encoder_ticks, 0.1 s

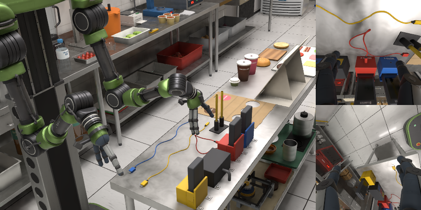R joints -5 4 133 -18 -82 -158, 538 -221 228, 32 0 -95, -88 37 -29, 126, tips 0 -75 146, 12 74 147, -12 74 147. L joints 3 11 106 -43 -93 -99, 582 325 120, 32 6 -95, 2 100 7, 126, tips 0 75 145, 12 -73 147, -12 -74 147. Torso joints 705. Base. Camera 1273 -908 965, -53 70 -47, 82 57 -7
1996,2091,3564,1846,1119,254,126,0,-75,146,12,74,147,-12,74,147,2078,2168,3259,1564,990,921,126,0,75,145,12,-73,147,-12,-74,147,705,0,0,2048

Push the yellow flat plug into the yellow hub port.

1996,2091,3564,1846,1119,254,126,0,-75,146,12,74,147,-12,74,147,2067,2158,3269,1564,1000,913,120,0,66,145,12,-65,147,-12,-65,147,705,0,0,2048
